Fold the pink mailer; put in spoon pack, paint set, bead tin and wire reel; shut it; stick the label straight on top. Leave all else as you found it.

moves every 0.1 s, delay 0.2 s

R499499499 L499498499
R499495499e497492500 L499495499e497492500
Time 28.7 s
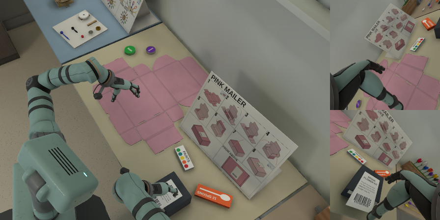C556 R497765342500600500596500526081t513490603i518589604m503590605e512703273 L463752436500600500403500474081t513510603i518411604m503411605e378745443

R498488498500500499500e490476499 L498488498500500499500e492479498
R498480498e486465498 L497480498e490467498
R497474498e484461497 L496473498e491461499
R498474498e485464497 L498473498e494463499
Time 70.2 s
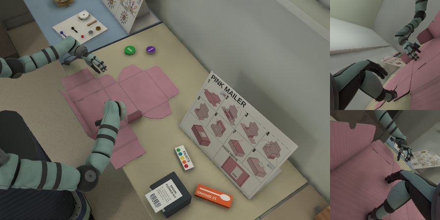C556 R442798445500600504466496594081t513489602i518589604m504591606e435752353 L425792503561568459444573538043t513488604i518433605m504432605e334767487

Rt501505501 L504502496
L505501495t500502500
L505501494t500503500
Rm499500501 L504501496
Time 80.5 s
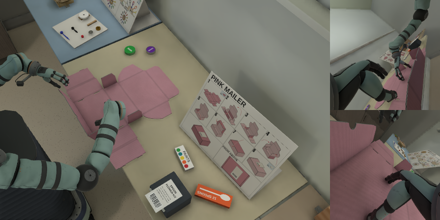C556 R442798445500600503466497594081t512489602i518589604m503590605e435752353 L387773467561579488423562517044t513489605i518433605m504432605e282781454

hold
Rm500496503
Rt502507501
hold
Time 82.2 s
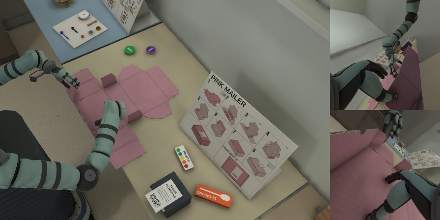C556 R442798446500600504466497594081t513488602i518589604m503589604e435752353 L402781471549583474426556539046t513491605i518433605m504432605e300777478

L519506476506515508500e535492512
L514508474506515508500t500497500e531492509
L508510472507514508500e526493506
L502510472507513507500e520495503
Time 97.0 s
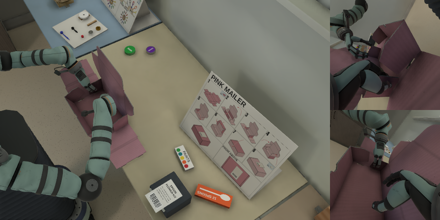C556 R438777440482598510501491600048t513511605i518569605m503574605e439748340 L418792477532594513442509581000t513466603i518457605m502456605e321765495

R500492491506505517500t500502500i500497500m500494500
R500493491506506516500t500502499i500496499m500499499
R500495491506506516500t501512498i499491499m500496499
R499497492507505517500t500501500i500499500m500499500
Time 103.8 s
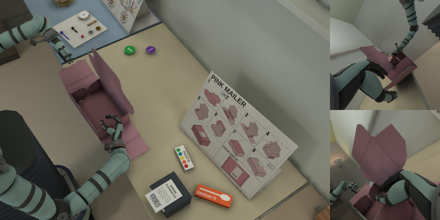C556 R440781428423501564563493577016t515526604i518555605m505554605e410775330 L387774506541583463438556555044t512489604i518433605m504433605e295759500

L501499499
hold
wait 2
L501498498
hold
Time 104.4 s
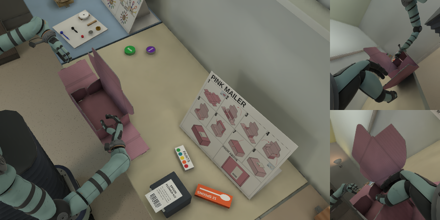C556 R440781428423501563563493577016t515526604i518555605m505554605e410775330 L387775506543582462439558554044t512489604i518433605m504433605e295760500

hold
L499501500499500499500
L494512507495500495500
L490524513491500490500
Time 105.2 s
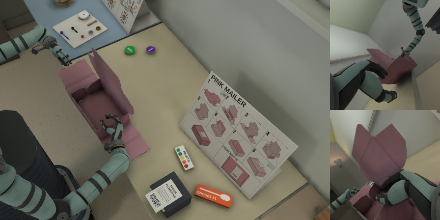C556 R440781428423501563563493577016t515526604i518555605m505554605e410775330 L386787508554569452448572546045t512489604i518432605m504432605e299767494

L514484481499501499500
L513480482499501499500i500498500m500497500
L513480482499501499500t500506500i500494500m500494500
L514481481499502499500
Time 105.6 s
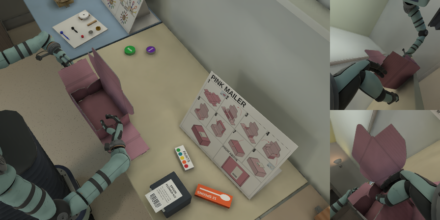C556 R440781428423501563563493577016t515526604i518555605m505554605e410775330 L392783500556567450450575544055t512495605i518427605m504427605e300769491

L516484480499502499500m500495500
L517487479499502499500t500503500i500497500m500495500
L517488478499502499500t500504500i500496500m500493500
L517491477499502499500i499496500m500495500
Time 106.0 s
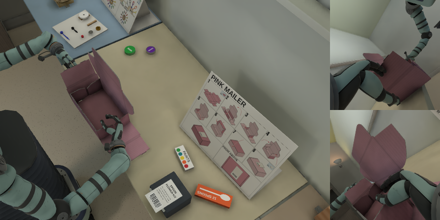C556 R440781428423501563563493577016t515526604i518555605m505554605e410775330 L398776491555565448453576545067t512500605i518422605m504421605e303770490

L517495477499502499500t501505500i499494500m500495500
L518498477i500493500m500498500
L517503477500501500500i500493499
L517507478t500498500i500501500m500503500
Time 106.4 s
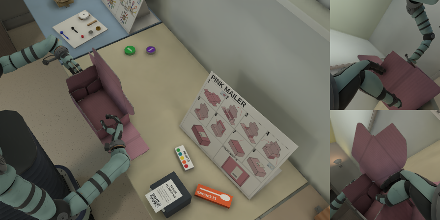C556 R440781428423501564563493577016t515526604i518555605m505554605e410775330 L406774481554564446455577545078t513506605i518416606m503415605e309772488

L516510480501500500500t500492500i500510500m500508500
L514510484502499500500t500488500i500511500m500512500
L511509489504498500500t500489500i500510500m500512500
L509509494505498500500t499490500i500511500m500512500
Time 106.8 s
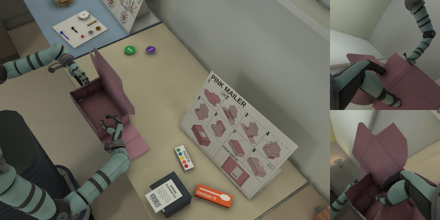C556 R440781428423501563563493577016t515526604i518555605m505554605e410775330 L413778472554564446455577546065t513499605i517422605m504422605e314775483

L507509496506498501500t499501500i500512500m500512500
L507509496507498502500t500499500i500503500m500504500
R500503499 L506509496508499503500t501492500m500499499
R500501499 L504509496509499505500
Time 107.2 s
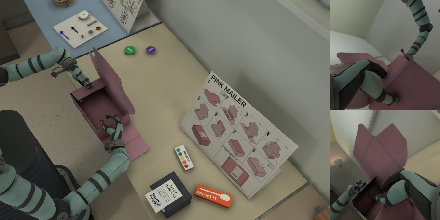C556 R440781428423501563563493577017t515526604i518555605m505554605e410775330 L415781471555569454453572551054t512498604i518432605m504432606e315775482

R500500498 L503508496509499506500
R500499498 L502507496509499505500i500504500m500503500
L501506497509499505500
Rm499501500 L500505497509500505500
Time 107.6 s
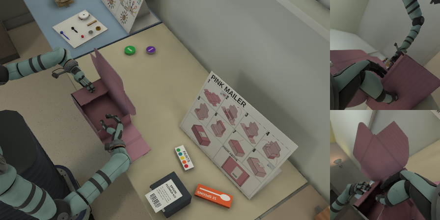C556 R440781428423500563563494577018t514525605i518555605m504555605e410775330 L417785470550580466447559560051t512492604i518429605m504429605e315774484

L500505498509500505500t501494500i500506500m500503500
L500505498509500504500
L499505498508500504500
L499505498508500505500t501494500i500505500m500503500
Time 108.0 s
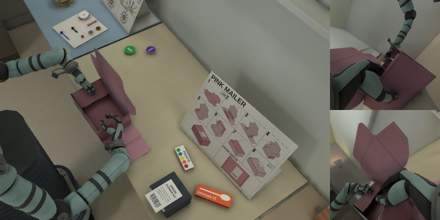C556 R440781428423500563563494577018t514524605i518555605m504555605e410775330 L417787470545586476443548567046t512490604i517432605m504432605e315772487

L499505499509500505500
L499505500509500505500t501494499i500505499m500504500
L498504500509500505500
L498504500509500504500t500494499i500505499m500504500
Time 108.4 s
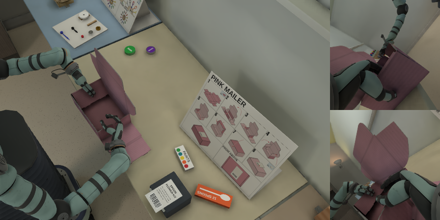C556 R440781428423500563563494577018t514524605i518555605m504555605e410775330 L416790470539591487441535572040t512487604i517435605m504435605e316771489

L498504500509500504500t501494500i500505500m500504500
L498504500509500504500t501493500i500506500m500504500
L499502501506500503500t501492499i500507499m500505499
Lt501491499
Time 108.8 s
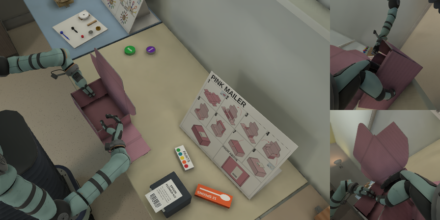C556 R440781428423500563563494577018t514524605i518555605m504555605e410775330 L415792471533594500439521576031t512482604i517438605m504438605e318769491

Lt500491499i500506499m500504500
Lt500495499i500503500m500502500
Li500503500m500502500
L500500499504500503500t501489497i500509498m500505498
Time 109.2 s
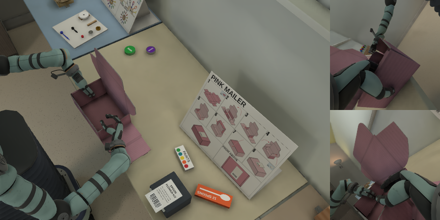C556 R440781428423500563563494577018t514524605i518555605m504555605e410775330 L415792471532595502438519576025t512479604i517442605m504441605e318768492

L500501500509500508500t501487497i500510497
L500502501511500509500t501485496i500511497m500507498e516491505
L501502502511500509500t501485496i500509498
L500501502508500506500t500486496i500508498
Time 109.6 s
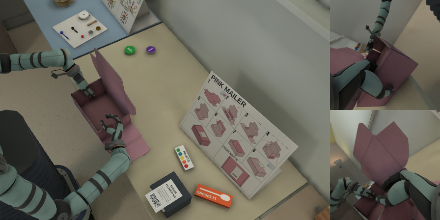C556 R440781428423500563563494577018t514524605i518555605m504555605e410775330 L415793472523596512437505578015t513475603i517448603m504446603e322766493

L498500502t500486496i500509498m500504500
L497500503t501485495i499511496m500505499
L497500503499500500500t501484494i499512496m500506498
L497500503497500498500t501484494i499513496m500507498
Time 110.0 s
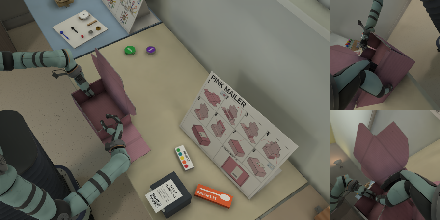C556 R440781428423499563563494577018t514524605i518555605m504555605e410775330 L415793473518596519437496578009t513470603i518450603m504449603e324764495

L497499503495500496500
L497498503494500495500t501485494i500513495m500506498
L497498503493500494500t502483493i500514494m500507497
L498498503493500494500t502481492i500516493m501509497
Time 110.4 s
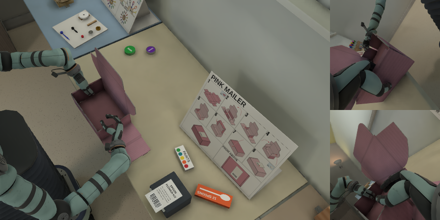C556 R440781428423499563563494577018t514524605i518555605m504555605e410775330 L414793474523597513437505578005t512468602i517451604m503450604e321765494

L498498502493500494500t502480491m501510496
L497498502493500494500
L497498502493500494500t502477489i494515492m500510495
L498498502495500496500m500511495
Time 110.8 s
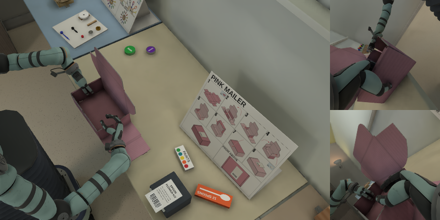C556 R440781428423499563563494577018t514524605i518555605m504555605e410775330 L414793474533595501439520576004t513468603i525453604m504451604e316768493

Li492515492
Lt503477489m500511494
hold
Lt505483493i498514494m499510495
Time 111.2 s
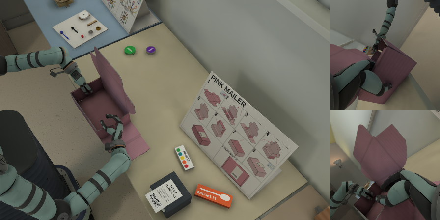C556 R440781428423499563563494577018t514524605i518555605m504555605e410775330 L413793475535594498439524575004t511467602i519452604m505450605e314768492

Lt505486495i500511496m499509496
Lt505484494i500512495m500509495
L499498500t506481492i500514494m501510494
Lt506478490i500515493m501512493
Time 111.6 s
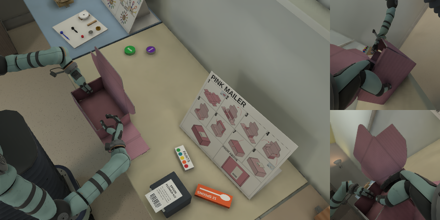C556 R440781428423499563563494577018t514524605i518555605m504555605e410775330 L413793475535594498439524576004t511468603i516452604m504451605e315768492

Lt506477489i500516492
Lt506478490i500515493
Lt505486494i498510495m500509494
L499499500t503486495i495509496m500509495
L499503500501500500500t504489496i499508496m500508495
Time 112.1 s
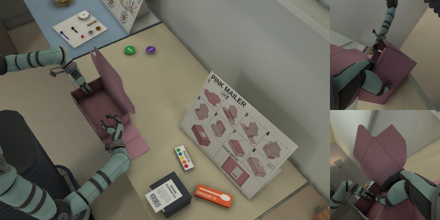C556 R440781428423499563563494577018t514524605i518555605m504555605e410775330 L413793475535594498439524576004t512468603i518453604m504451604e314768492

L500507499502500501500t504488496m500509495
R499500500500500501500 L499509499502500502500t505487495i500509496
L499510500i499508497
L500508500
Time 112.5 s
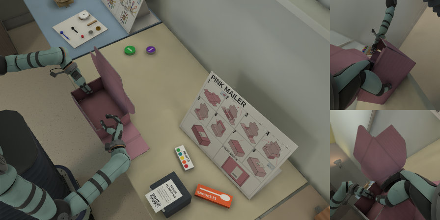C556 R440781428423499563563494577018t514524605i518555605m504556605e410775330 L413794475534594500439522576005t511469603i518453603m504451603e315768492

L499507500t505488496i499507498
L499508500
L500509500
Lt503486495m499504499
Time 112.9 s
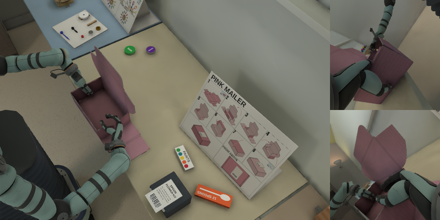C556 R440781428423499563563494577018t514524605i518555605m504556605e410775330 L413795475533594500439521576005t512469603i517452604m504451603e315769491

hold
hold
L500508500t503487495i500506497m500504499
L500510500
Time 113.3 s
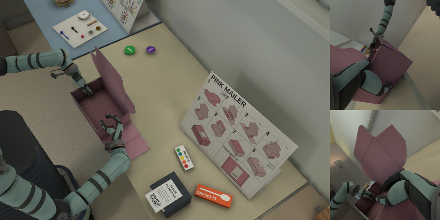C556 R440781428423499563563494577018t514524605i518555605m504556605e410775330 L413796475533594500439522576005t511469603i517452604m503451604e315769491

L500512500501501500500
L500513500
L500514500
hold
hold
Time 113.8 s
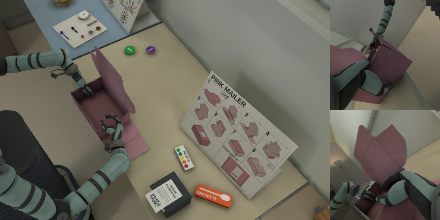C556 R439781428423499563563494577018t514524605i518555605m504556605e410775330 L413796475533594500439521576005t511468603i517452604m503450604e315768491

L500514500
L500514500502500500500
hold
hold
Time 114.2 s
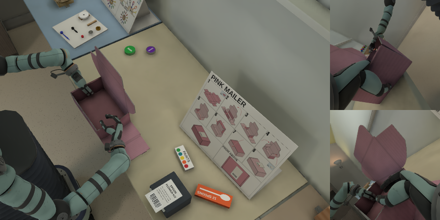C556 R439781428423499563563494577018t514524605i518555605m504556605e410775330 L413796475532595500439521576005t511468603i517452604m503450605e315768492

R501502500 L500510500
R500504500 L500507500
R498504500 L500505500501502499500
R497503499500501501500 L499505501
R496503498500502501500 L499505501501502500500
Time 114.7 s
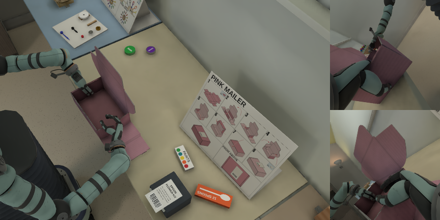C556 R439781428423499563563494577017t515525605i518555605m504555605e409775330 L413796475532595501439520577005t511468603i518452604m503450605e316768492

R494502498500503501500 L499505501501502500500
R493502498500503501500 L498505501500503499500
R494501499
R495499499501502501500t495497500i500501500 L498506502500502500500
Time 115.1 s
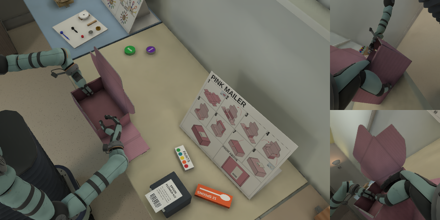C556 R438781428425500566566494575017t517526605i518555605m504556605e407776328 L413796475532595500441520578005t512468603i518451604m503450605e316768493

R495498499t494496500 L497507502
R496498500t494496500 L497507502500502499500
Rt494496500
hold
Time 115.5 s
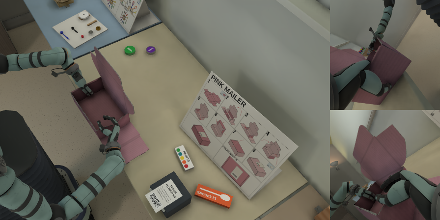C556 R436781427426499567567495574019t515524605i518556605m503556605e405776327 L413796475532595499443520580005t511468603i518451604m503450605e316767493

R499499501500500500500t495497500 L499499501500500500500
hold
hold
hold
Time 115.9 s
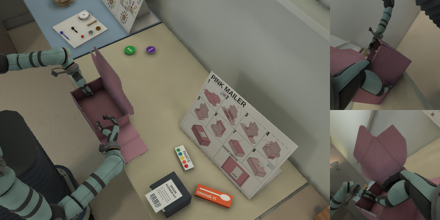C556 R436781427426499567567495574021t513522605i518556605m503556605e405776327 L413796475531595499443519580005t512468603i518451604m503450605e316767493

hold
Rt497500499 L499506500499500499500
R498501498 L499511500
L498511500500500499500
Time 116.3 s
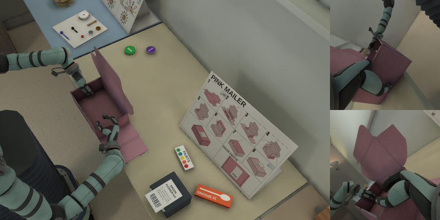C556 R436780427426499567567495574022t512522605i518556605m503556605e405776327 L413796475532595499443520580005t512468603i518451604m503450605e316767493

Rt497499500
L499511500
hold
Rt497499500
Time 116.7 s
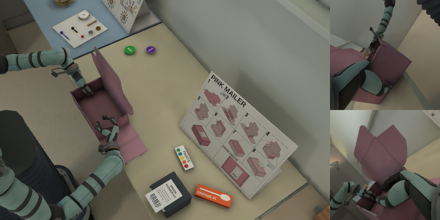C556 R436781427426499567567495574020t512523604i518556605m503556605e405776326 L413796475532595498443521579005t511468603i518451604m503450605e316767493

hold
R500498500500501499500t497494500i500504500m500505500
R502490499499502499500t497487500i500510500m500510500
R506485497498503499500t497479499i500515500m500515500
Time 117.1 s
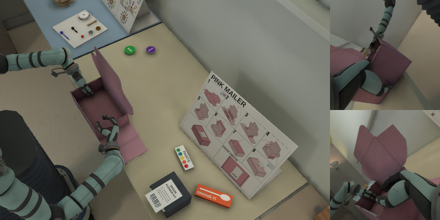C556 R436781427426499567567495574020t513523604i518556605m503556605e405776326 L413796475532595498443521579005t511468603i518451604m503450605e316767493

R513490493494507497500t501480500i500517500m500517500
R520497489490510494500t502487500i500514500m500514500
R522500487489512494500t503494500m500509500
R521504488490511494500
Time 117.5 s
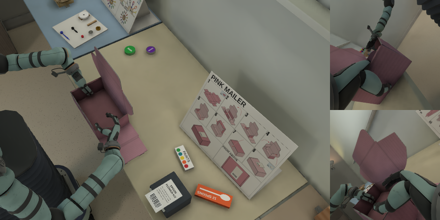C556 R442777424434510574574498567061t511501604i518575606m503574605e408772319 L413796475532595498443521579005t511468603i518451604m503450605e316767493

R516512492492508495500t501500500
R509518498495506497500t500497500i500504500m500504500
R500522505t500494500i500507500m500507500
R493520512t500497500i500503500m500503500
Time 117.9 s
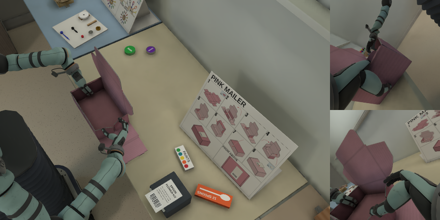C556 R449781420444523580582499557066t513500604i518578605m503578605e409770315 L413796475532595498443521579005t511468603i518451604m503450605e316767493

R488511519t500494500i500505500m500506500
R484503523t500494499i500505499m500506500
R483500524t500493498i500507498m500506500
R484499524
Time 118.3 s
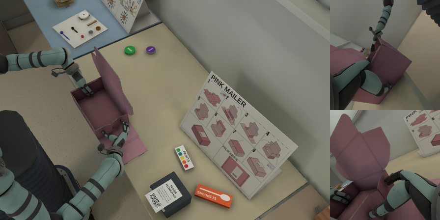C556 R446789426446524581583499556079t513494604i518585605m503585606e407773320 L413796475532595498443521579005t511468603i518451604m503450605e316767493

R485499523t501496499i500503499
R487499519
R493499510
Rt501500500
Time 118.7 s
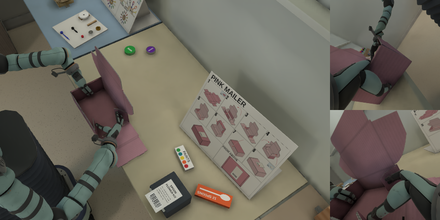C556 R439789436446524580583499556081t512488603i518589604m503589605e408774325 L413796475532595498443521579005t511468603i518451604m503450605e316767493

R500499501
R502497497t500505502i500495502m500497500
R509490487t500510502i500489502m500491500
R516482477t499510502i500487502m500489500
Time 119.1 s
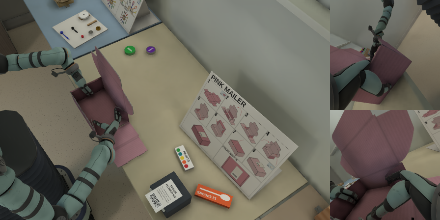C556 R438788437446524580583499556081t513488603i518591603m503589605e408774325 L413796475532595498443521579005t511468603i518451604m503450605e316767493

R517474474499500499500i500493500m500490500
R514471475499500497500t500507500i500496500
R510478477499499491500t500510500i500492500m500492500
R505488479499499486500i500489500m500495500
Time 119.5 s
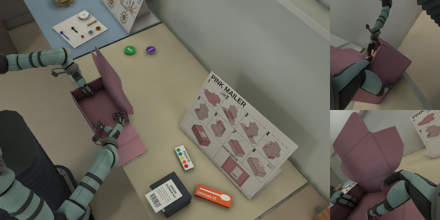C556 R444780427446525580583499556067t513499605i518578606m503578605e413768315 L413796475532595498443521579005t511468603i518452604m503450605e316767493

R502494481498499483500t500508500m500495500
R501496481498499482500t500503500i500497500m500495500
R501496480498499482500t500502500i500499500
R501497481497499482500t500499500i500499500m500499500
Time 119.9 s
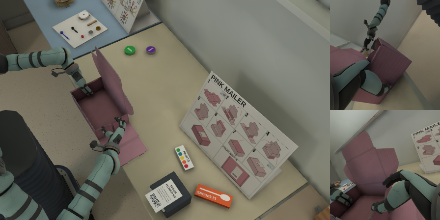C556 R447775416454541579579479557048t513509605i518568606m503571605e410765307 L413796475532595498443521579005t511468603i518452604m503450605e316767493

R501498482497499482500t501512499i500490499m500496499
R500500482498499482500t500501500i500499500m500499500
R498502483498499482500i500502500
R497504484497499482500t499496500i500505500
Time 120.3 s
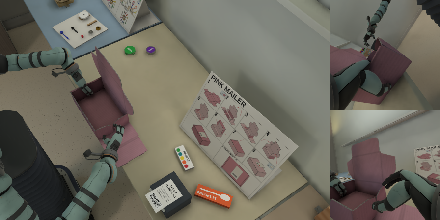C556 R448775408465554577571463559040t513513605i518564605m503568605e404765302 L413796475532595498443521579005t511468603i518452604m503450605e316767493

R497507484497499482500
R497509484497499482500
R496510485497499482500
R496511486496499482500
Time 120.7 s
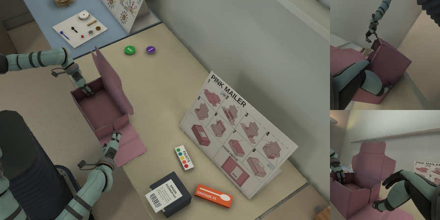C556 R447778400481564574558446562044t512511605i518567605m503568605e395767298 L413796475532595498443521579005t511468603i518452604m503450605e316767493

R496511486496499482500
R495512485497499482500
R495513485497499482500
R495514486497499482500
